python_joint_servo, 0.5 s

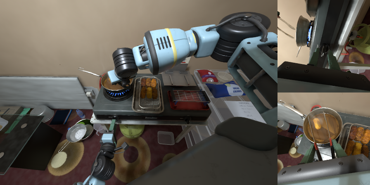R joints 138 29 -107 105 61 -70 -98, 623 -106 796, 57 0 -82, 5 -100 3, 55. L joints 39 14 -48 102 -49 -29 -27, 511 -3 598, 89 -41 -20, -19 7 -98, 28. Torso joints 247. Base. Head -24 49. Camera 233 -32 1144, 60 -27 -75, -41 -91 0
right.servo_j([2.408, 0.498, -1.867, 1.829, 1.067, -1.219, -1.719])
right.gripper.move(0.055)
left.servo_j([0.673, 0.251, -0.846, 1.784, -0.850, -0.502, -0.479])
left.gripper.move(0.028)
torso.move(0.247)
base.move(0.000, 0.000, 0.000)
head.move(-0.419, 0.851)

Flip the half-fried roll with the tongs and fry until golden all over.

right.servo_j([2.408, 0.498, -1.867, 1.830, 1.066, -1.219, -1.718])
right.gripper.move(0.054)
left.servo_j([0.725, 0.213, -0.847, 1.710, -0.826, -0.491, -0.484])
left.gripper.move(0.007)
